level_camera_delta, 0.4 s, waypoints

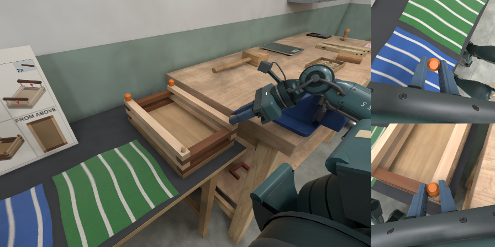R 144 310 431, -70 66 26, 35 0 94, 21. L -338 249 118, 30 86 41, 81 -1 -58, 21. Base. Head -39 38. Camera 424, 0 61 79, 100 0 0

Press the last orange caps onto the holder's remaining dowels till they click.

R501509501499500499491 L500500501500500500490 B500500500
